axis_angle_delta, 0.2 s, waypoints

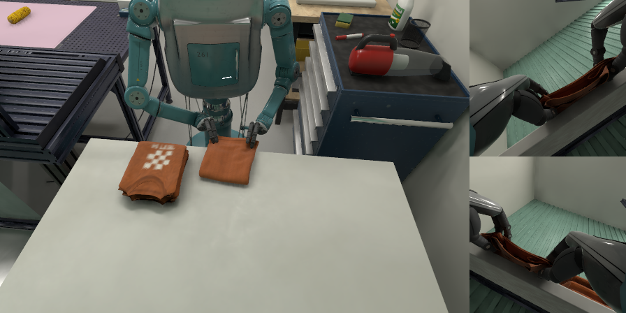R 420 -10 12, 95 28 -15, 17 -4 99, 3, tips 13 32 125, 17 50 125, 4 52 126. L 452 115 11, 92 -36 -18, -17 5 -98, 13, tips 18 -41 122, 21 -81 128, 3 -56 128. Base. Camera 1119 -2 751, -64 6 -77, 8 100 1

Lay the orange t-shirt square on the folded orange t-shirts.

right position: 0.0 0.0 0.0; gripper: 0.0; thumb: 0.4 2.7 -1.0; index: 0.3 -1.5 -0.6; middle: 0.1 -0.8 -0.5
left position: 0.1 0.0 0.0; rotation: -0.64 0.68 -0.37 0.1; gripper: 3.0; thumb: -0.3 1.8 0.2; index: 0.1 1.1 -0.2; middle: 0.1 -1.4 -0.2
base: 0.0 0.0 0.0
